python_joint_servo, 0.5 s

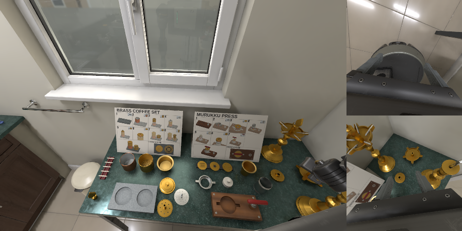R joints 35 100 -83 127 -35 -59 -15, 265 -656 1045, 30 -58 -76, -89 -46 0, 60. L joints -16 10 -27 24 1 1 -73, 14 312 523, 11 -2 -99, 97 -21 11, 110. Torso joints 924. Base. Camera 129 -18 1624, 71 -16 -69, -22 -98 0
right.servo_j([0.616, 1.747, -1.453, 2.210, -0.606, -1.029, -0.258])
right.gripper.move(0.060)
left.servo_j([-0.284, 0.171, -0.478, 0.418, 0.016, 0.020, -1.280])
left.gripper.move(0.110)
torso.move(0.924)
base.move(0.000, 0.000, 0.000)

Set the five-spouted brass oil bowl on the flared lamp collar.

right.servo_j([0.583, 1.667, -1.485, 1.829, -0.442, -0.735, -0.392])
right.gripper.move(0.042)
left.servo_j([-0.283, 0.171, -0.478, 0.419, 0.014, 0.018, -1.280])
